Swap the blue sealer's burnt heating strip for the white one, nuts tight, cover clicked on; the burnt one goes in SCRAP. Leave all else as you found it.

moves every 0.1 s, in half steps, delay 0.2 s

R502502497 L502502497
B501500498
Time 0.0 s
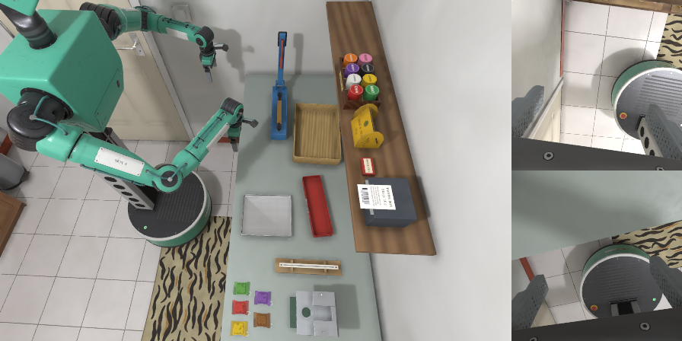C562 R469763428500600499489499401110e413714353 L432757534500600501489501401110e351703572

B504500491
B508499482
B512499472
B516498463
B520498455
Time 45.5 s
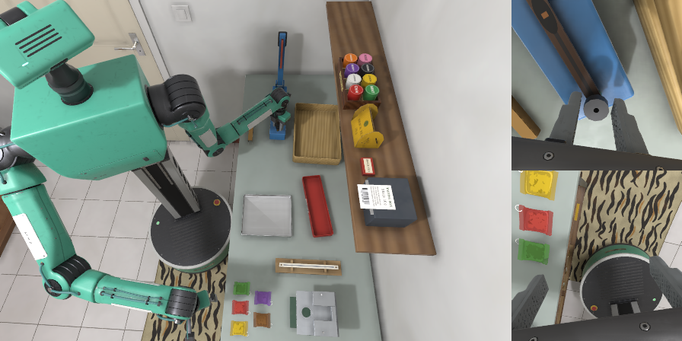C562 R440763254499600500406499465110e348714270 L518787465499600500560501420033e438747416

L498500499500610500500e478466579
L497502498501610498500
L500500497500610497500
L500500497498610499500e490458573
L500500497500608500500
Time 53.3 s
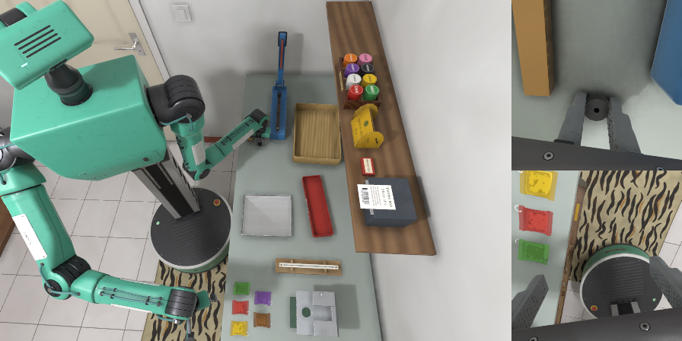C562 R440763254499600500406499465110e349714270 L494807452500600500598500482023e427751386

L500500497
L500488497
L500466497
L500442500
L500422503
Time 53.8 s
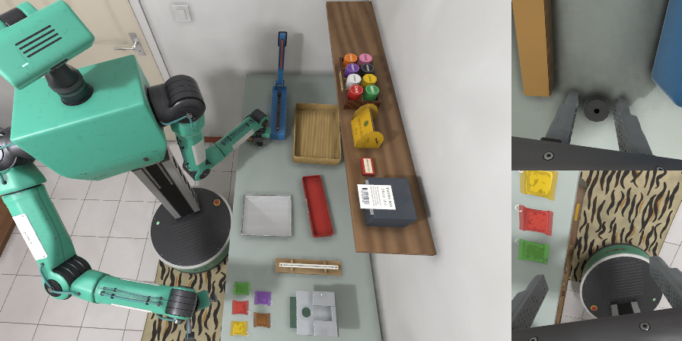C562 R440763254499600500406499465110e348714270 L494806452500600500599500483038e427751386

L503412512500510500500
L509410527500528500500
L520430553500552500500
L534464581500580500500
L542490600500596500500
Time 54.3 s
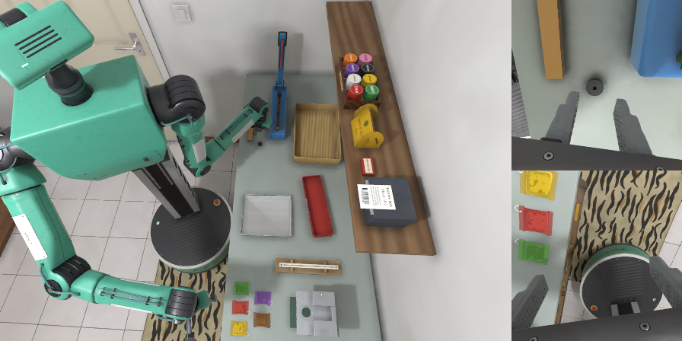C562 R440763254499600500406499465110e348714270 L496785457500600500595500470038e427750398

L543498608500602500500
L545500610501604498500
L545500610500604497500e532436635
L544500607500602497500e542432623
L544500607501604498500e553424616
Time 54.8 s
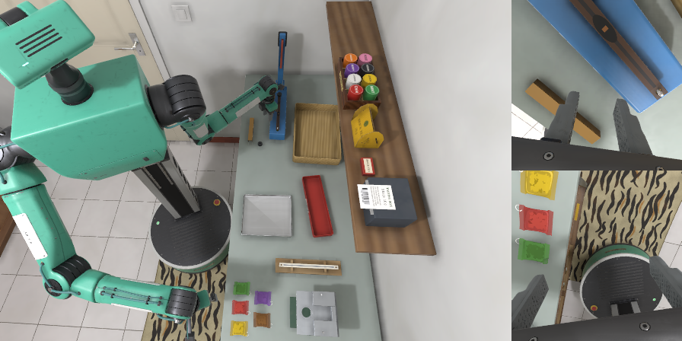C562 R440763254499600500406499465110e348714270 L507782484499600500537500407038e430738435

L544502607501602498500e561420605
L543500606502600497500e572420590
L538500592501588496500
L528500569501568498500
L517500541501542498500
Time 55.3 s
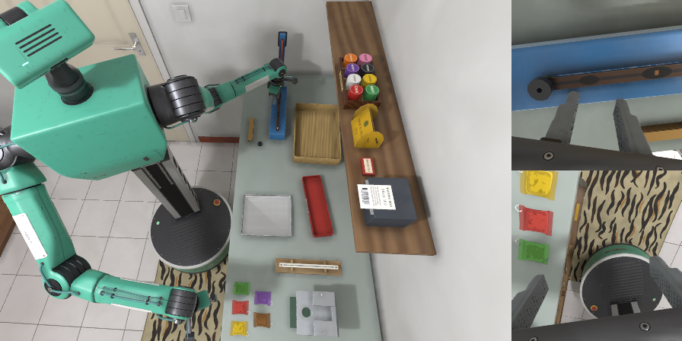C562 R440763254499600500406499465110e348714270 L519782513499600500448499415038e443719460

hold
hold
L498500496
hold
hold
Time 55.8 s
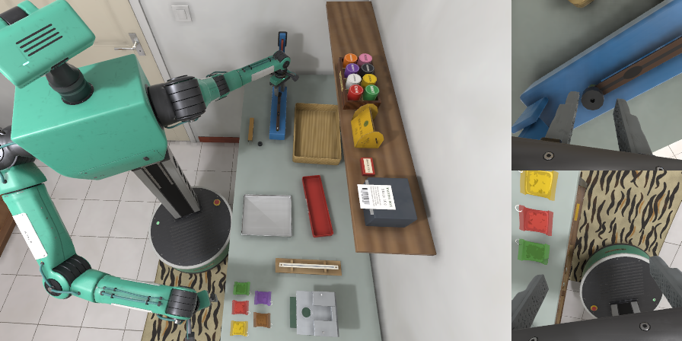C562 R440763254499600500406499465110e348714270 L522782521500600500428500430038e447715463

L502512501
L503522502
L502528501
L498526499
L497514498
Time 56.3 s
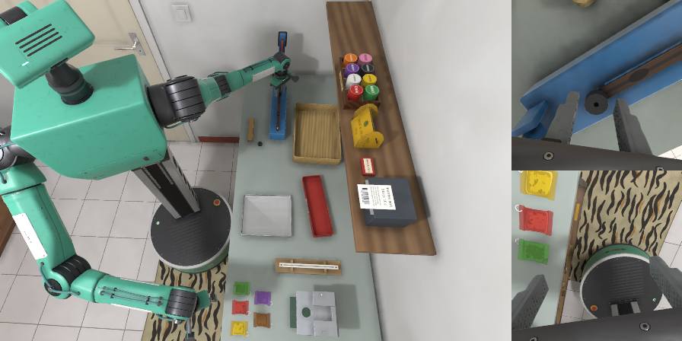C562 R440763254499600500406499465110e348714270 L523786522500600500428500430038e450715463

hold
L498498496
L498498496501500498462
hold
L498500496
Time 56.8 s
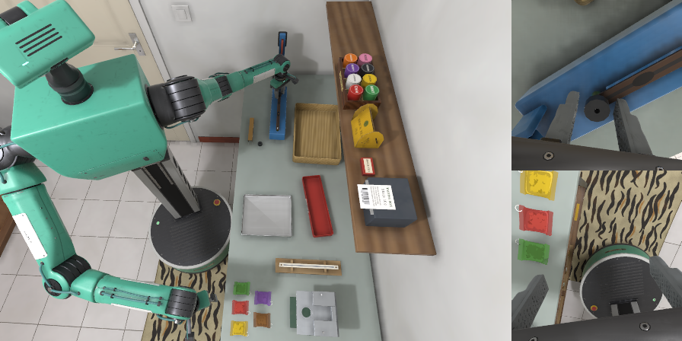C562 R440763254499600500406499465110e348714270 L523788522500600500428500430032e450715463

hold
L500500497500478500500
L500500497500436500500
L500500497500404500500
L500500497499392502500e539512482
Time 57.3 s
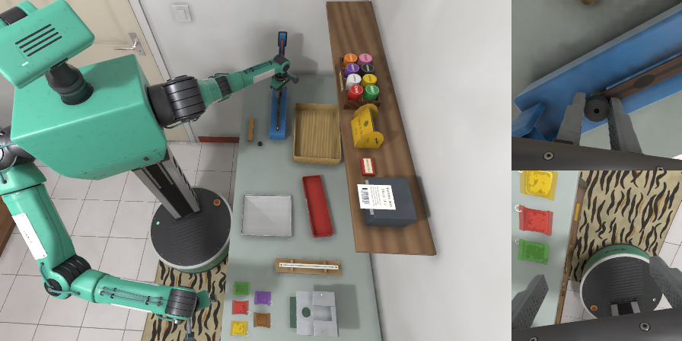C562 R440763254499600500406499465110e348714270 L523788522500600500444500417025e450716462

L500500497499390502500
L498500496499392502500
L498500496499390502500
L498500496500390500500
L498500496500392500500
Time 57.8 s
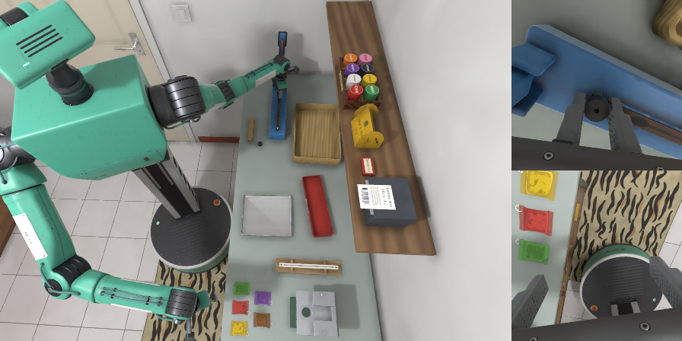C562 R440763254499600500406499465110e348714270 L523788522500600500539501408025e454721456

L498500496500392500500e546502482
L499498494500390500500
L499498494500392500500
L499498494498392499500
L501498496498392499500
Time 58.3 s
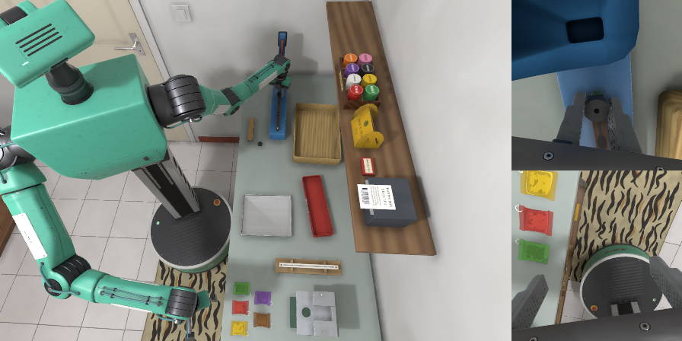C562 R440763254499600500406499465110e348714270 L523788522500600500598500482025e460725450

L501498496500392500500
L501498496500392500500
L501498496498392499500
L501498496498390499500e529488505
L501498496499392502500e516484515
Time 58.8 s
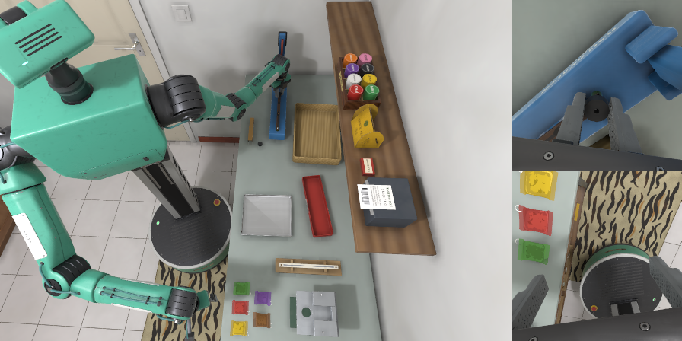C562 R440763254499600500406499465110e348714270 L522788522500600500569500572025e466728445

L502498497499392502500e510480520
L502498497498392499500
L502498497498392499500
L502498497500416500510
L502498497500458500508
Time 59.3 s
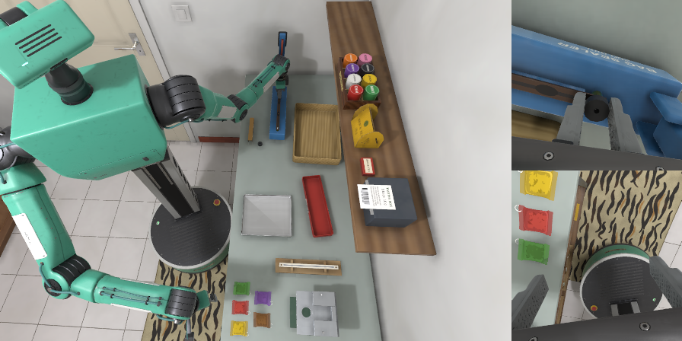C562 R440763254499600500406499465110e348714270 L522788522500600500477500597025e468728443

hold
hold
L497498498501526498500
L498500496501568498500
L497500498500600500500
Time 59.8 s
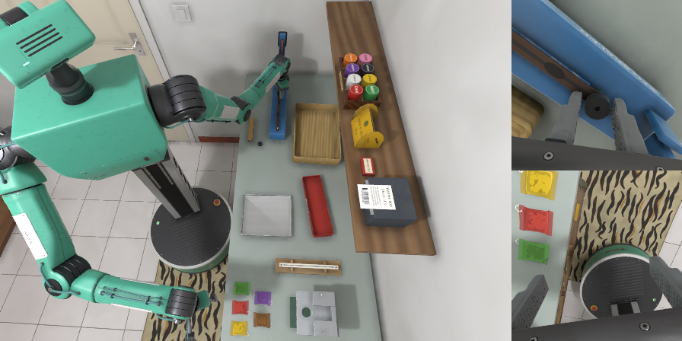C562 R440763254499600500406499465110e348714270 L523788522500600500466500594033e469728443

L497498498500610500500
L497498498500614500500
L498500496501612498500
L498498496500612497500
L496500495498612499500
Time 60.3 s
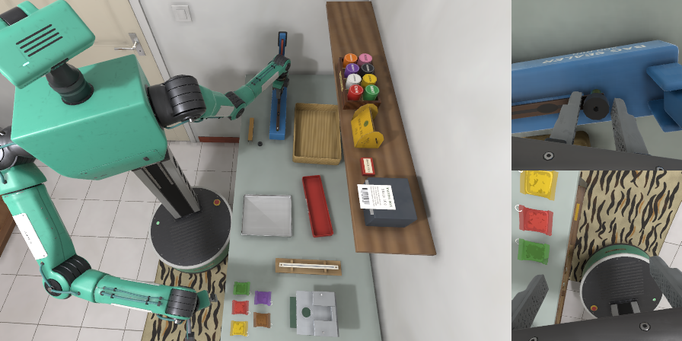C562 R440763254499600500406499465110e348714270 L523788522500600500558500581033e462726449

L498498496500612500500
L497500498501610498500
L498498499501612498500
L500498497500612500500
L498498496500612500500
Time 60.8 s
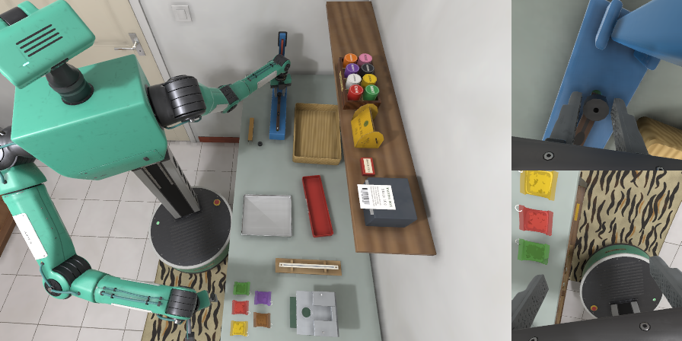C562 R440763254499600500406499465110e348714270 L523788522500600500600500493033e455722455

L496500495500612500500
L498500496500612497500
L500498497500612497500
L498498496500610500500
L498498496500612500500e518476516
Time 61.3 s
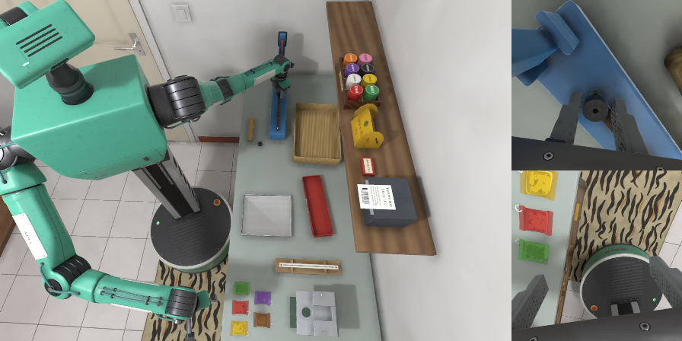C562 R440763254499600500406499465110e348714270 L523788522500600500545500411033e451717461

L498500496501612498500
L498500496501612498500
L498498496501612498500
L498498496500614500500
L498500496500612500500
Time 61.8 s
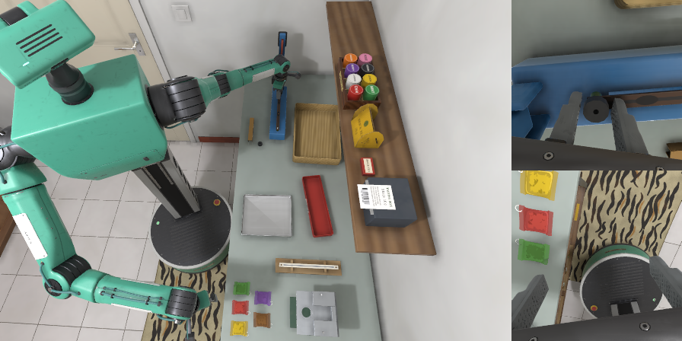C562 R440763254499600500406499465110e348714270 L523788522500600500447500415033e448712466

L500498497501612498500
L500498497501586498500
L498498496500544500500
hold
hold
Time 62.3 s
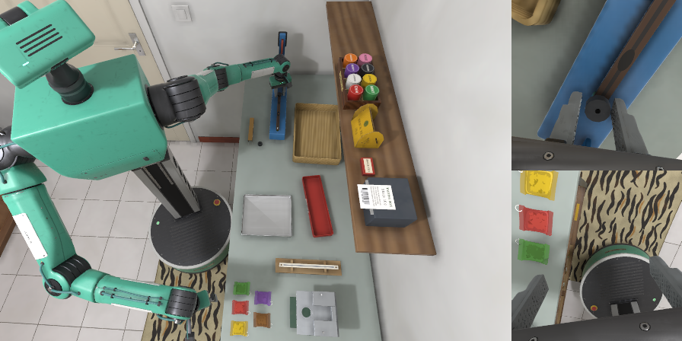C562 R440763254499600500406499465110e348714270 L523788522500600500402500479033e447707469

hold
hold
hold
L496498495
hold
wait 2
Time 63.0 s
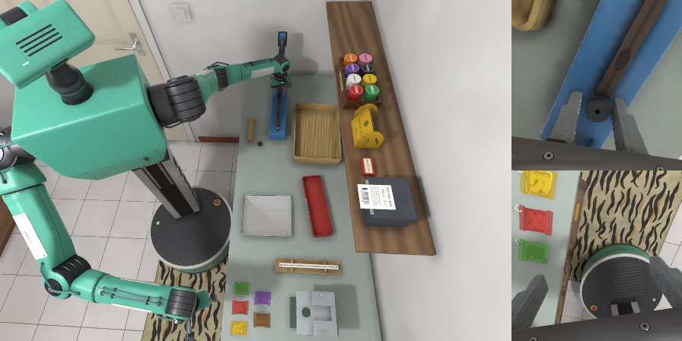C562 R440763254499600500406499465110e348714270 L523788522500600500402500480033e447707469

L498500496500500500467
hold
hold
hold
L500500497501476498500e527508491
L500498497500434500500
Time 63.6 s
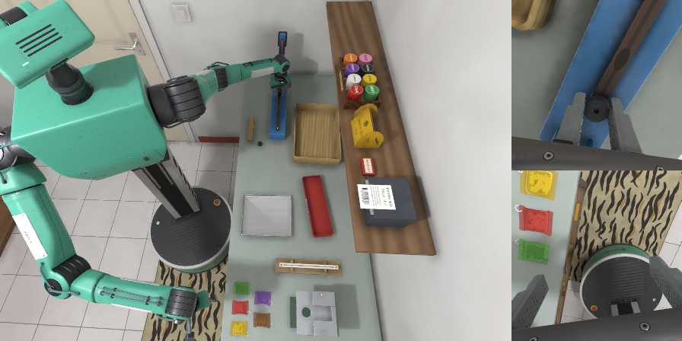C562 R440763254499600500406499465110e348714270 L523788522500600500402500479025e447707469

L500498497500402500500
L498498496500390500500
L498498496500388500500
L498498496500390500500
L498498496499390502500e536516482
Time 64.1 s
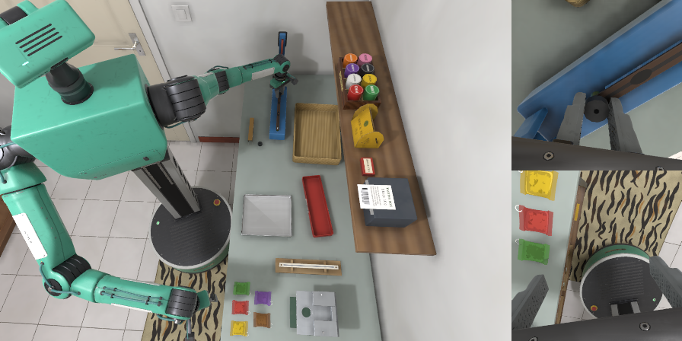C562 R440763254499600500406499465110e348714270 L523788522500600500440500420025e448712466

L496498495499390502500
L496498495499390502500
L496498495499390502500
L498498493499388502500
L498498493499388502500
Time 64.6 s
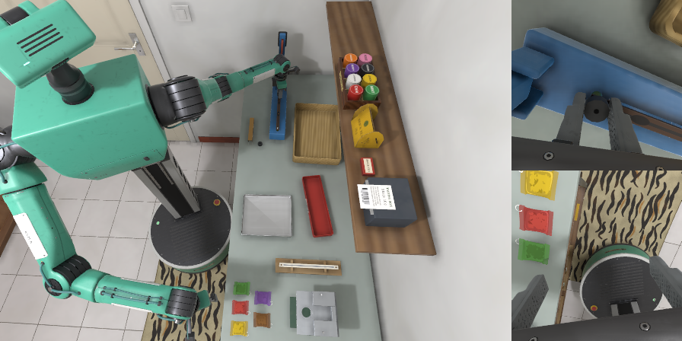C562 R440763254499600500406499465110e348714270 L523788522500600501534501406025e450717461

L498498493499390502500
L498498493498390499500e542510482
L498498493498390499500
L499498492498390499500
L500498493498390499500
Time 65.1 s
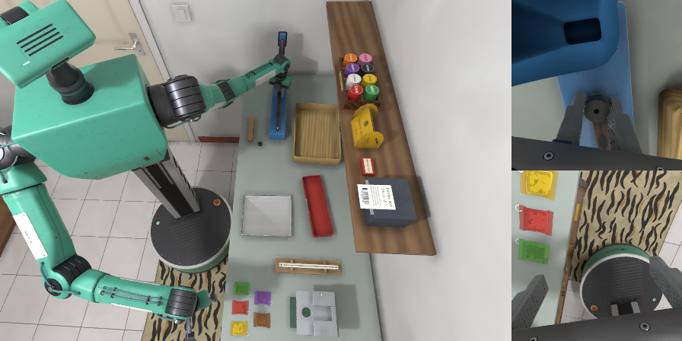C562 R440763254499600500406499465110e348714270 L523788522500600500598500479025e455722455

L500498493498390499500
L500498493498390499500
L500498493498390499500
L502498494498390499500
L502498494497388500500
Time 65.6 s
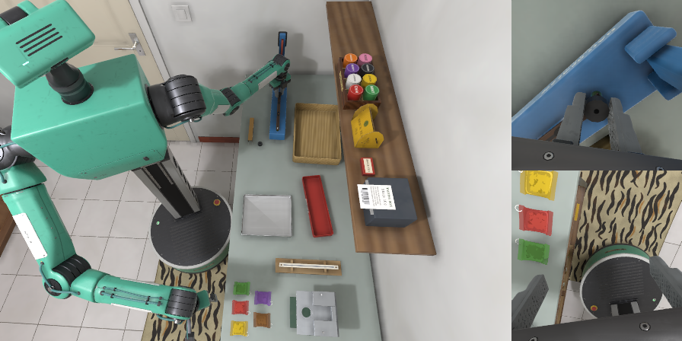C562 R440763254499600500406499465110e348714270 L522788522500600500570500571025e460726450

L502498494497390500500
L504498495500390500500
L504498495500414500510
L502498497498456499508
L502498497
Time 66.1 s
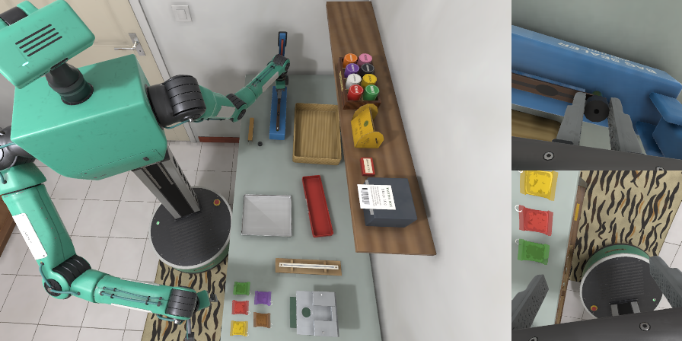C562 R440763254499600500406499465110e348714270 L522788522500600500478500598025e467728444

hold
L498498496502526501500
L498498496503568500500e500484523
L497498498501598498500
L497498498500608500500
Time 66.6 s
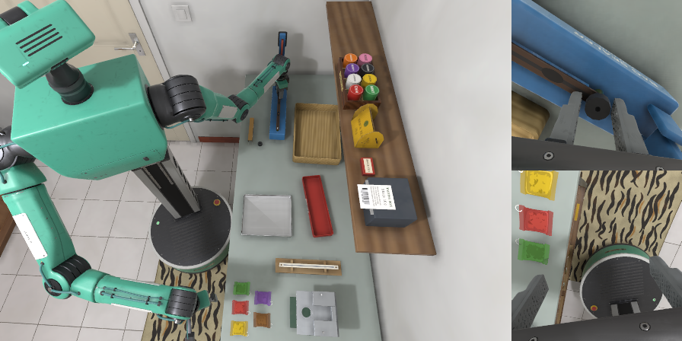C562 R440763254499600500406499465110e348714270 L523787522500600500480500598033e466728445

L498500496500610500500
L498500496500612500500
L497500498500610497500
L498498496500608497500
L498498496500610500500
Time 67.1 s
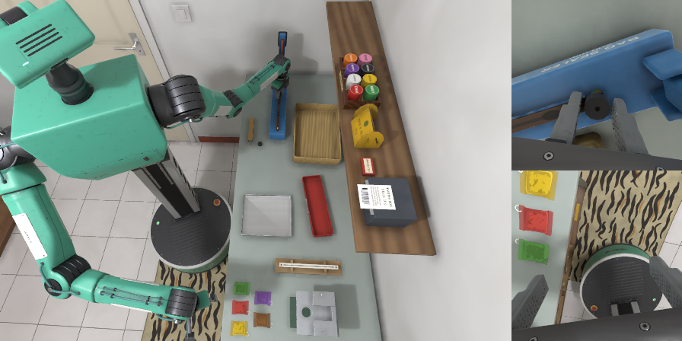C562 R440763254499600500406499465110e348714270 L523788522499600500572501570033e459725451

L498498496500610500500
L500498497500610500500
L497500498501608498500e507476523
L497498498500610497500
L498500496498610499500
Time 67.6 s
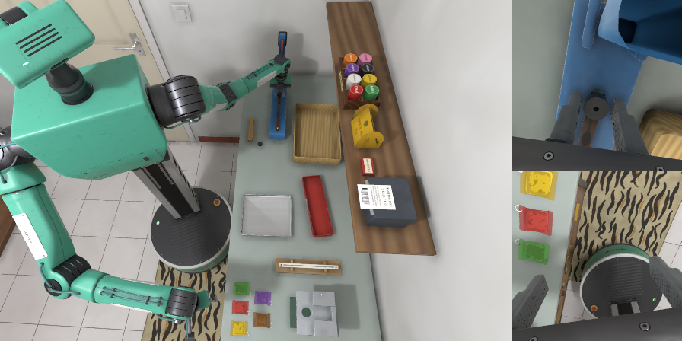C562 R440763254499600500406499465110e348714270 L523787522499600500597501477033e454721457

L500498497500610500500
L498500496501610498500
L498498496501610498500
L498498496501610498500
L498498496500610500500e518478516
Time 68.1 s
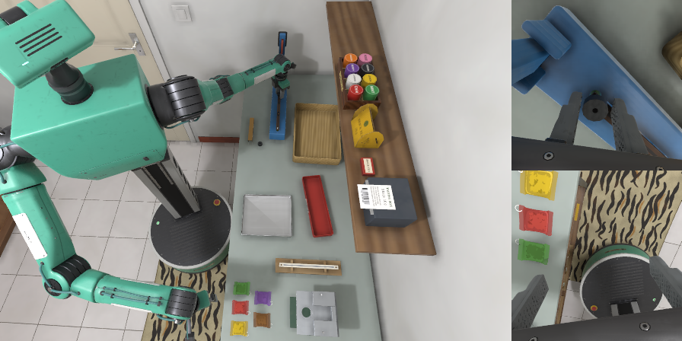C562 R440763254499600500406499465110e348714270 L523788522500600500533500406033e450715462

L498500496500610500500
L499500494500610500500
L498498496501610498500
L498498496500610497500
L497498498500610497500
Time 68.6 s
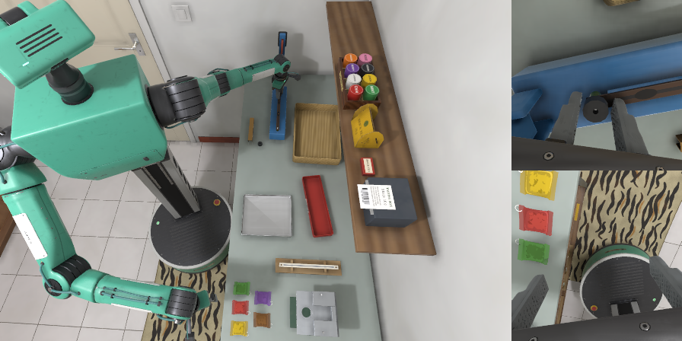C562 R440763254499600500406499465110e348714270 L523788522499600500438500422033e448711467

L497500498501584498500
L498500496500544500500
hold
hold
hold
